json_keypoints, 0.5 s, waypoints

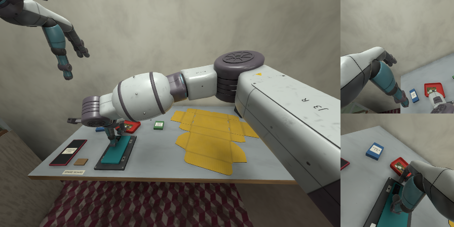R 733 188 826, -3 1 -100, 99 -15 -3, 27, tips 24 25 134, 25 91 136, 8 55 84. L 731 247 1190, 35 2 -94, -94 0 -35, 119, tips 22 14 152, 30 -130 154, 6 -130 154. Base. Camera 269 -13 1244, 84 -12 -52, -14 -99 0
{"right": {"points": [736.5, 187.4, 945.9, 709.1, 192.1, 826.8, 755.9, 184.8, 825.2], "thumb": [24.3, 25.3, 133.7], "index": [24.6, 91.0, 135.7], "middle": [8.5, 55.2, 84.3]}, "left": {"points": [690.0, 244.0, 1302.8, 666.2, 246.9, 1166.2, 796.6, 246.4, 1214.2], "thumb": [21.5, 13.6, 151.9], "index": [29.9, -129.6, 153.6], "middle": [5.8, -130.1, 154.5]}, "base": [0.0, 0.0, 0.000]}

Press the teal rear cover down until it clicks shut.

{"right": {"points": [731.1, 185.1, 954.0, 703.6, 189.8, 834.9, 750.6, 182.5, 833.2], "thumb": [24.5, 25.4, 133.7], "index": [24.6, 91.0, 134.7], "middle": [8.5, 54.1, 92.4]}}
